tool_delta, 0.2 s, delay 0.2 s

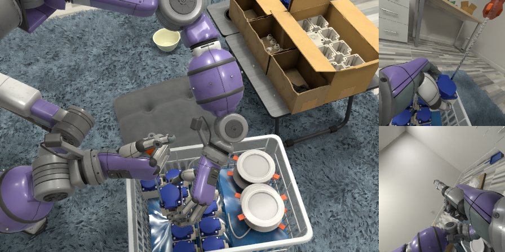R -61 532 374, 62 -3 78, 78 -1 -62, 0, tips 70 93 79, 22 37 65, 5 36 58, -12 36 61. L -76 777 332, -77 62 -14, -19 -1 98, 64, tips 13 -6 124, 21 -80 125, 3 -89 126, -12 -84 122. Camera 1166, -4 82 58, 100 4 0

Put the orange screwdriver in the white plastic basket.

R496501499498499500500t495503501i501502494m501502497r500501495 L501501499509500493485t512462494i499522496m500513498r501505499
